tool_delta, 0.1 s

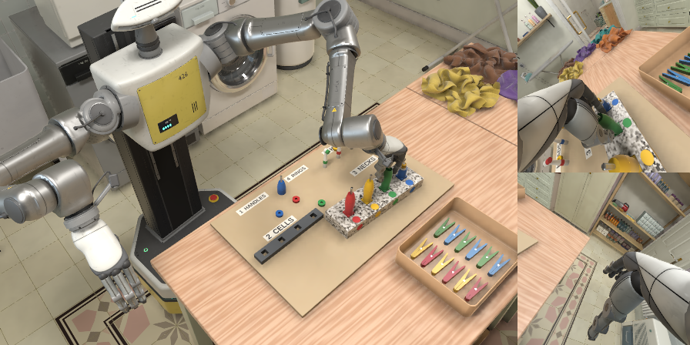R -322 827 490, 0 100 0, 57 0 -82, 104, tips 9 -10 133, 25 112 135, 7 113 135, -11 113 131. L 300 967 873, 0 100 -2, -82 -1 -58, 20, tips 14 -25 134, 16 -76 135, 7 -47 80, -11 -43 71. Base. Camera 1076, -4 73 68, 100 6 0

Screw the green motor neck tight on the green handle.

R500500500500500500500 L498500502501498444499t500500500i500500500m500501500r500500500 B500500500
